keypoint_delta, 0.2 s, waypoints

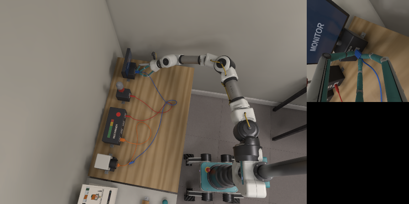R -160 1561 775, -73 68 10, 67 74 -11, 21, tips 0 -18 200, 6 15 201, -9 15 202. Camera 1619, -3 95 32, 100 4 0

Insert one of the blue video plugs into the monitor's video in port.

R498503497508508499483483503t500500500i495488497m506488497
